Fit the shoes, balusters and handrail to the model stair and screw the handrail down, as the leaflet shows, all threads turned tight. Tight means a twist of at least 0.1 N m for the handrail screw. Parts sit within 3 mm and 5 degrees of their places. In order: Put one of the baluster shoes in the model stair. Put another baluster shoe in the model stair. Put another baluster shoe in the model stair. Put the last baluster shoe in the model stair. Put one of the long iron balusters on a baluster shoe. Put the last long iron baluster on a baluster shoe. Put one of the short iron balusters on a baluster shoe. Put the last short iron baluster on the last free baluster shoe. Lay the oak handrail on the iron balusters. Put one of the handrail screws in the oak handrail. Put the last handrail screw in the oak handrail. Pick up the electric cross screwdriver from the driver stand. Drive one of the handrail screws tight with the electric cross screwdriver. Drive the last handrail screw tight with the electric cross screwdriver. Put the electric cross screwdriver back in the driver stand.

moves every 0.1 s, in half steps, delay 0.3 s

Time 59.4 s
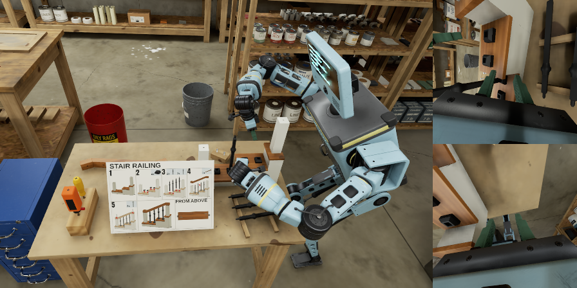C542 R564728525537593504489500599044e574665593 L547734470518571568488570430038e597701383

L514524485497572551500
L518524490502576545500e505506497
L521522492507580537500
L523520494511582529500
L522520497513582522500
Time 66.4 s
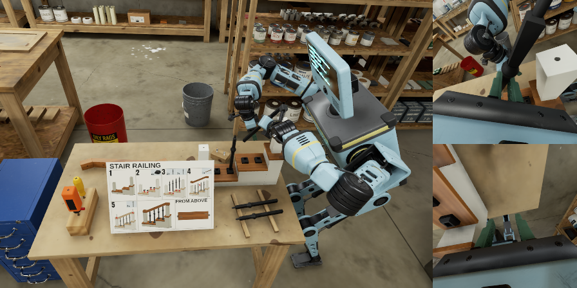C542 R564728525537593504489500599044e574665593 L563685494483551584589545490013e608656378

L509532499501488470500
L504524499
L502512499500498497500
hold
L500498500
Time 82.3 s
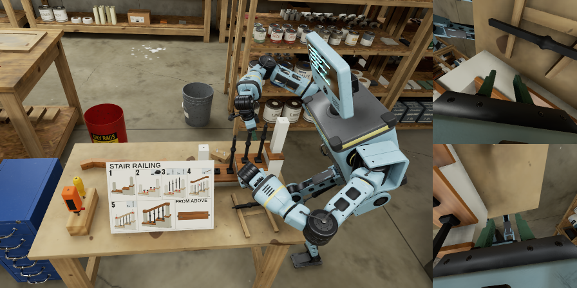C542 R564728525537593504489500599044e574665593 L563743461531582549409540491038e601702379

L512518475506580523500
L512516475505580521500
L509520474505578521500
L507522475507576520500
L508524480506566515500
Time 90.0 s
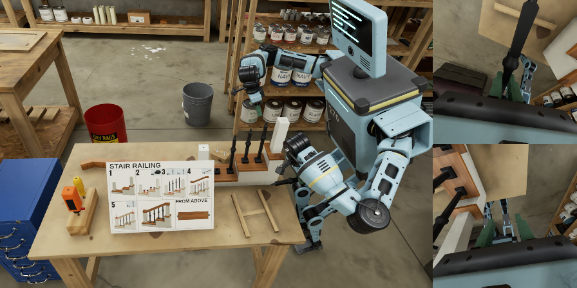C542 R564693530537593506483500599044e573649598 L600709439533594510470500595012e634679379

B491466525
B490465527
B490463528
B489462529
B489462530
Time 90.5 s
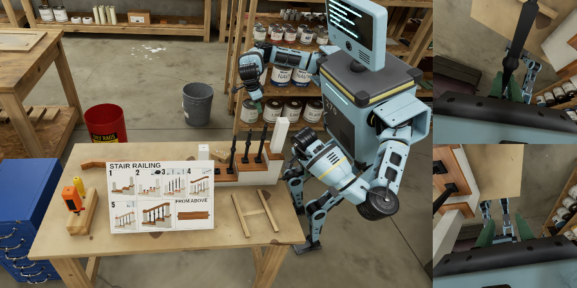C542 R564693536537593509475500597044e568649604 L607709449532594513462500593012e644679390

B489461530
B490461530
B490461530
B489461530
B489462529
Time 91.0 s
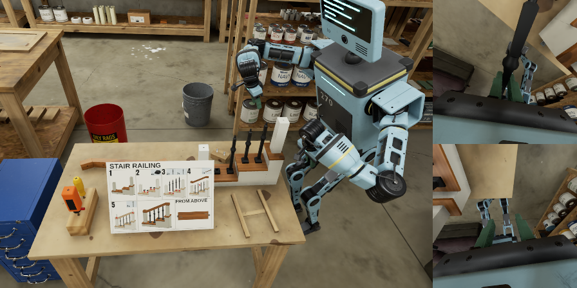C542 R564693545535593513465500594044e560649613 L616709463530594516452500588012e659679409

B490463528
B490464527
B490466527
B491468525
B492470523
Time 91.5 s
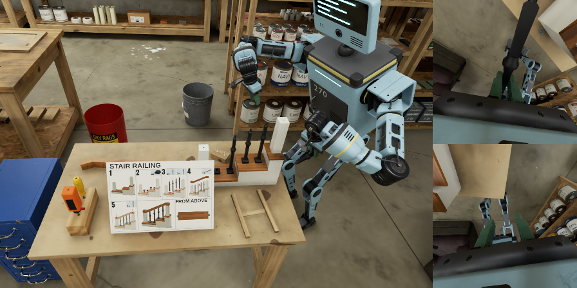C542 R562693554534593517455500589044e550649620 L623709478528594519443500582012e672679429

B492472521
B493475519
B493477517
B494480515
B495484513
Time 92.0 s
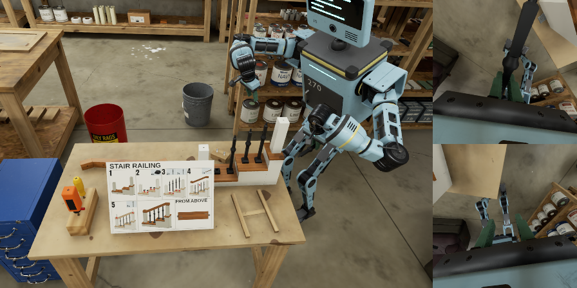C542 R559693561532593520447500585044e542649626 L627709491526594522435500576012e681679447

B497488510
B497491508
B498494505
hold
hold
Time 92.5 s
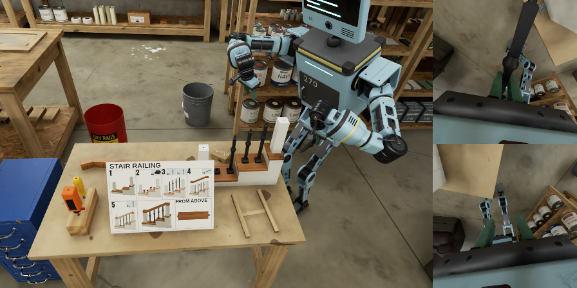C542 R558693565531593522442500582044e537649629 L630709499525594523431500573012e685679458

hold
hold
hold
hold
hold
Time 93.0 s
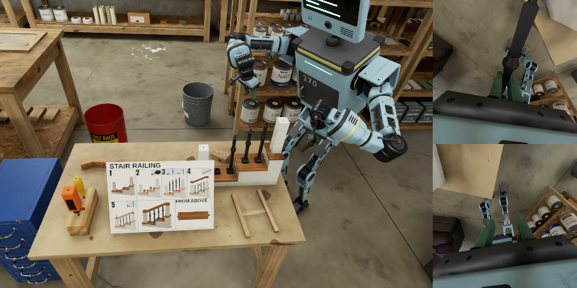C542 R558693565531593522441500581044e536649629 L630709500525594523431500572012e686679459

B500498502
B500496504
B500495505
B500493506
B501491508
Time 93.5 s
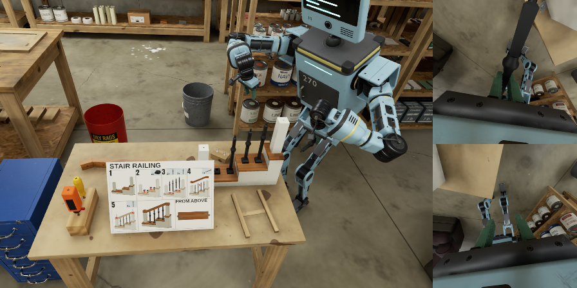C542 R558693565531593522441500581044e536649629 L630709500525594524430500572012e686679459

B501490510
B500489511
B500487513
B501485514
B501484516
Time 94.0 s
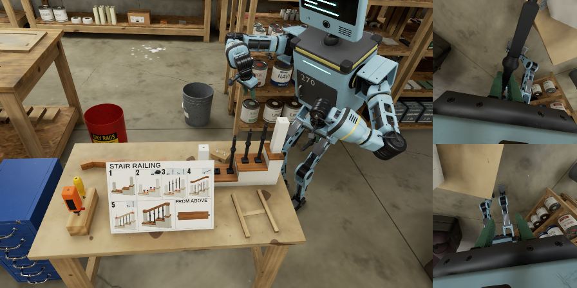C542 R556693565530593523439500579044e532649629 L630709502524594524429500570012e687679463

B501483517
B501481518
B501479520
B501478521
B501477522
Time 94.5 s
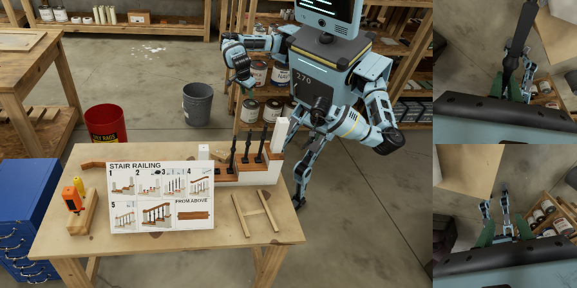C542 R553693565529593525435500576044e526649628 L630709506523594525425500566012e689679471

B501476524
B501474525
B501473526
B501472527
B502471529
